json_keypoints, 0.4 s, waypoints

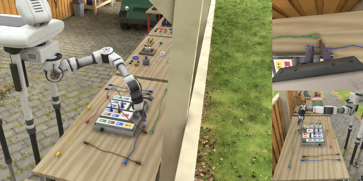R 849 -30 110, 32 6 -94, 17 -99 0, 26. Base. Camera 1152 -1315 1026, -24 84 -48, 96 28 2
{"arm": {"points": [810.4, -37.4, 223.2, 845.2, -8.0, 109.8, 852.9, -52.9, 109.7]}, "base": [0.0, 0.0, 0.000]}

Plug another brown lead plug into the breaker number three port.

{"arm": {"points": [813.8, -44.2, 162.6, 864.5, -17.3, 54.7, 867.5, -62.8, 54.5]}, "base": [0.0, 0.1, 0.000]}
